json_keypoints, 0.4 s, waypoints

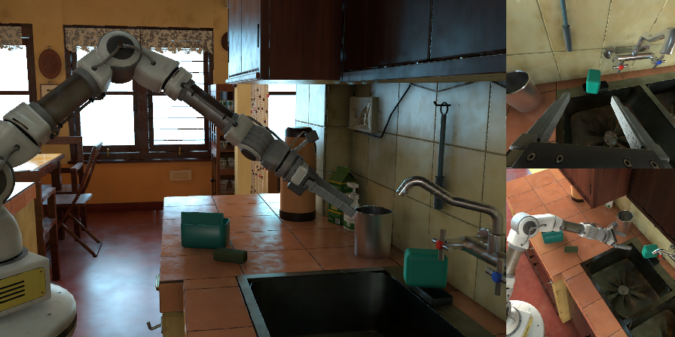R 580 -458 354, 40 -73 -55, -89 -46 -2, 80. Camera -388 -891 599, 81 57 -15, 58 -81 0
{"arm": {"points": [532.3, -370.5, 420.1, 624.0, -435.3, 354.6, 535.5, -481.7, 352.9]}}

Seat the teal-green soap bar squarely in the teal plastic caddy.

{"arm": {"points": [567.2, -443.6, 403.0, 651.7, -509.0, 328.8, 560.8, -550.7, 329.5]}}
